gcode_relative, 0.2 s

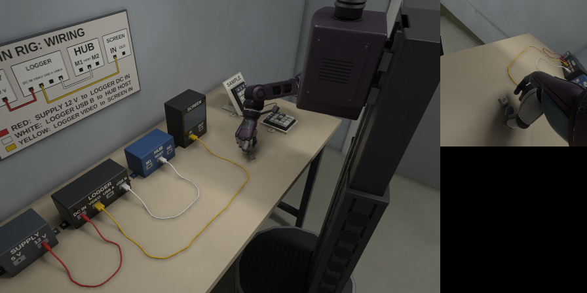R 258 -53 28, -17 3 -98, 15 99 0, 16, tips 14 19 91, 14 59 92, 5 37 63, -8 34 56, -18 33 50. Base. Camera 42 774 730, 29 -72 -63, -93 -38 0

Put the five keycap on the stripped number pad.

G91 G1 X0.8 Y-0.5 Z0.4 A1.8 B6.8 C-9.4 S16.0
